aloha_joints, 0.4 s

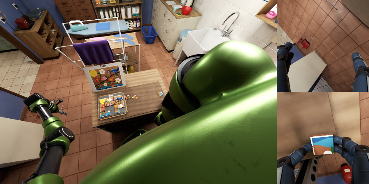R joints 77 -2 79 29 -105 47, 199 -504 29, 0 0 -100, -56 -83 0, 46, tips 0 -32 146, 12 30 147, -12 31 147. L joints 12 37 57 0 -105 0, 712 355 215, 47 10 -88, -86 -18 -48, 126, tips 0 75 145, 12 -74 147, -12 -74 147. Torso joints 830. Base. Head -37 61. Camera 86 -39 987, 38 -29 -88, -60 -80 0
[0.211, 0.640, 0.988, -0.001, -1.825, -0.005, 1.00, 0.000, 0.075, 0.145, 0.012, -0.074, 0.147, -0.012, -0.074, 0.147, 1.350, -0.032, 1.377, 0.508, -1.835, 0.826, 0.36, 0.000, -0.032, 0.146, 0.012, 0.030, 0.147, -0.012, 0.031, 0.147, 0.830, 0.000, 0.000, 0.000, -0.641, 1.069]

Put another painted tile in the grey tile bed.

[0.211, 0.641, 0.988, -0.001, -1.825, -0.005, 1.00, 0.000, 0.075, 0.145, 0.012, -0.074, 0.147, -0.012, -0.074, 0.147, 1.343, -0.055, 1.455, 0.505, -1.876, 0.838, 0.23, 0.000, -0.021, 0.143, 0.012, 0.023, 0.145, -0.012, 0.024, 0.145, 0.830, 0.000, 0.000, 0.000, -0.640, 1.068]
